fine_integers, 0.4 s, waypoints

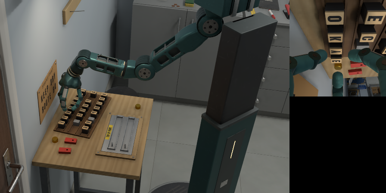R 410 475 81, -28 34 -90, -96 -18 22, 39, tips 0 -28 153, 24 14 153, -24 14 153. Base. Camera -946 1174 1239, 62 -53 -58, -61 -79 7
40951,47547,8095,-22617,19551,6766,3863,0,-2781,15260,2392,1381,15282,-2374,1370,15282,0,0,0

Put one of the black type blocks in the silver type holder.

40954,47561,7341,-22619,19556,6706,3916,0,-2775,15264,2443,1368,15293,-2425,1358,15292,4,0,0
